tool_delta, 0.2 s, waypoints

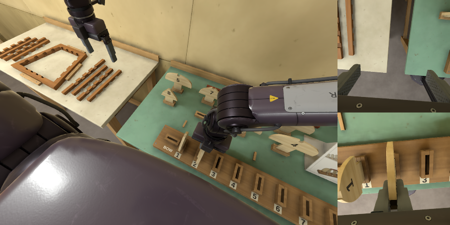R 136 501 163, 0 100 0, 88 0 -48, 9. L -259 315 468, 0 100 0, 88 0 -47, 110. Base. Head 28 57. Camera 646, 0 84 53, 100 0 0

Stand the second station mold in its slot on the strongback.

R500501506500501500491 L500500500 B500500500
